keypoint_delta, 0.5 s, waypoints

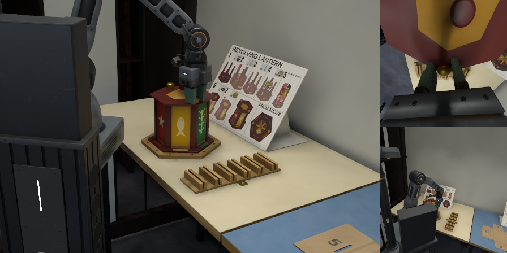R 26 458 1385, 1 100 0, 66 -1 75, 31. Base. Camera 1449, 1 37 93, 100 -2 0

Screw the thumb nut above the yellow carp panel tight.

R500500500503500505498500494 B500500500
